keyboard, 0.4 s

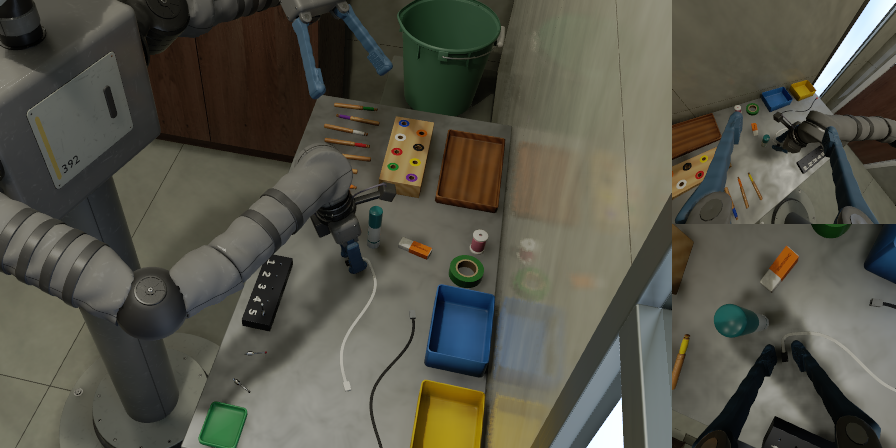R 53 1020 806, 23 97 9, 36 0 -93, 24. L 39 689 908, 44 59 -68, -78 -13 -62, 124. Camera 1916, 2 75 66, 100 -2 0

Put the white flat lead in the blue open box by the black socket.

R> x24
